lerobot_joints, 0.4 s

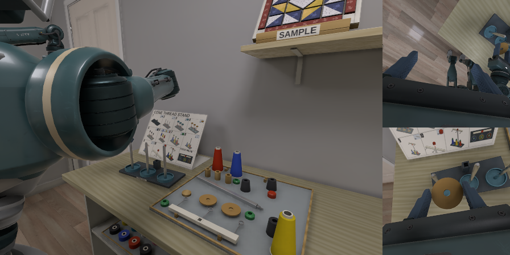R joints 98 3 -105 96 -122 92 116, 501 22 992, 63 -21 -74, -33 -94 -1, 63. L joints 136 41 -118 72 -60 104 -154, 494 308 1231, 0 0 -100, 0 -100 0, 110. Torso joints 411. Base. Camera -224 -430 1217, 96 20 -22, 20 -98 -1
{"right_j1.pos": 97.7, "right_j2.pos": 2.6, "right_j3.pos": -104.9, "right_j4.pos": 96.1, "right_j5.pos": -122.5, "right_j6.pos": 91.7, "right_j7.pos": 115.7, "right_grip.pos": 58, "left_j1.pos": 135.7, "left_j2.pos": 41.2, "left_j3.pos": -118.3, "left_j4.pos": 72.1, "left_j5.pos": -59.8, "left_j6.pos": 104.2, "left_j7.pos": -153.7, "left_grip.pos": 100, "t1.pos": 411.5, "forward.pos": 0.0, "left.pos": 0.0, "turn_left.pos": 0.0}

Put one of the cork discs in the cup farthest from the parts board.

{"right_j1.pos": 97.0, "right_j2.pos": 1.5, "right_j3.pos": -105.1, "right_j4.pos": 89.6, "right_j5.pos": -122.9, "right_j6.pos": 88.8, "right_j7.pos": 111.4, "right_grip.pos": 56, "left_j1.pos": 135.7, "left_j2.pos": 41.1, "left_j3.pos": -118.3, "left_j4.pos": 72.0, "left_j5.pos": -59.8, "left_j6.pos": 104.2, "left_j7.pos": -153.8, "left_grip.pos": 100, "t1.pos": 411.5, "forward.pos": 0.0, "left.pos": 0.0, "turn_left.pos": 0.0}
